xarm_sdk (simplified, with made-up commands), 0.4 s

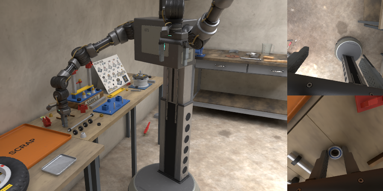R 559 -399 16, 0 0 -100, -15 -99 0, 31. L 448 374 540, 0 0 -100, 0 -100 0, 110. Base. Camera 1314 1018 785, -68 -64 -35, -68 73 0
right.set_servo_cartesian([559.4, -398.6, 16.4, -179.9, 0.0, -8.6])
right.set_gripper_position(241)
left.set_servo_cartesian([448.0, 373.7, 540.3, -180.0, 0.0, 0.0])
left.set_gripper_position(850)
base.move(0.0, 0.0, 0.0)

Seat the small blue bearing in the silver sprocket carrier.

right.set_servo_cartesian([559.2, -397.9, 22.3, -179.9, -0.1, -8.6])
right.set_gripper_position(1)
left.set_servo_cartesian([448.2, 373.8, 540.2, -180.0, 0.0, 0.0])
